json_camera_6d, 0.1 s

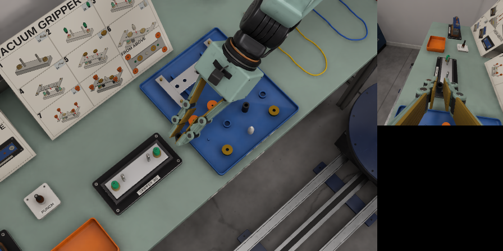R -19 18 1239, -53 69 48, -66 -70 27, 17. Base. Camera 1301, 0 -36 -93
{"arm": {"position": [-0.019, 0.018, 1.239], "rotation": [-0.528, 0.173, -0.832, -0.660, -0.700, 0.273], "gripper": 0.017}, "base": [0.000, 0.000, 0.000]}

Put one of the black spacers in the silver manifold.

{"arm": {"position": [-0.061, 0.035, 1.233], "rotation": [-0.517, 0.159, -0.841, -0.653, -0.709, 0.267], "gripper": 0.000}, "base": [0.000, 0.000, 0.000]}
